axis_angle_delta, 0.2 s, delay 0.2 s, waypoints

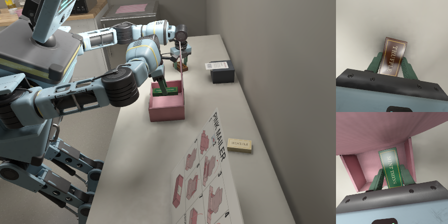R 527 47 960, 20 -2 -98, -5 -100 1, 44. L 627 475 861, -8 19 -98, 93 37 0, 51. Base. Camera 542 -958 1537, -1 82 -57, 99 -5 -9

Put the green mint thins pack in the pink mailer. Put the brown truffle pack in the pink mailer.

right position: 0.8 4.0 -1.5; rotation: 0.24 -0.31 0.92 2.6; gripper: 4.2
left position: 0.0 0.0 0.1; rotation: -0.14 -0.05 0.99 0.5; gripper: 4.9
base: 0.0 -0.1 0.0
